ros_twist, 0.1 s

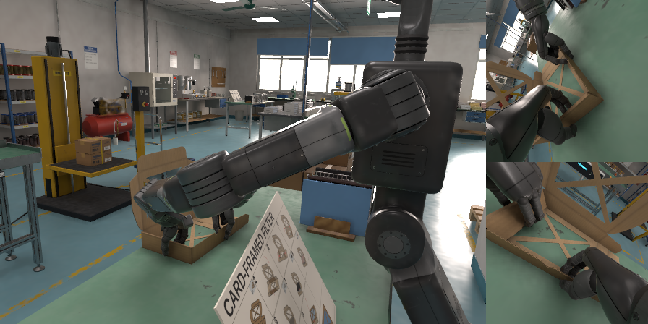R 455 -52 14, -13 12 -98, 99 -7 -14, 0, tips 16 38 124, 26 49 123, 5 49 122, -10 43 56, -22 42 51. L 541 111 23, 24 -1 -97, 7 100 0, 32, tips 15 -24 124, 23 -73 125, 6 -70 126, -10 -40 66, -21 -39 59. Base. Camera -7 856 502, 40 -89 -23, -91 -41 4

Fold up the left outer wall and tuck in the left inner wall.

right_twist: {linear: {x: 0.004, y: 0.002, z: -0.003}, angular: {x: 0.00, y: 0.00, z: 0.00}}
right_gripper: {position: 0.000}
right_thumb: {thumb_x: 0.000, thumb_y: 0.000, thumb_z: 0.000}
right_index: {index_x: 0.000, index_y: 0.000, index_z: 0.000}
right_middle: {middle_x: 0.000, middle_y: 0.000, middle_z: 0.000}
right_ring: {ring_x: 0.000, ring_y: 0.000, ring_z: 0.000}
right_little: {little_x: 0.000, little_y: 0.000, little_z: 0.000}
left_twist: {linear: {x: 0.001, y: -0.001, z: 0.007}, angular: {x: 0.09, y: 0.00, z: 0.07}}
left_gripper: {position: 0.028}
left_thumb: {thumb_x: 0.001, thumb_y: -0.022, thumb_z: 0.000}
left_index: {index_x: 0.000, index_y: 0.000, index_z: 0.000}
left_middle: {middle_x: 0.010, middle_y: -0.053, middle_z: 0.001}
left_ring: {ring_x: 0.000, ring_y: 0.000, ring_z: 0.000}
left_little: {little_x: 0.000, little_y: 0.000, little_z: 0.000}
cmd_vel: {linear: {x: 0.000, y: 0.000}, angular: {z: 0.00}}
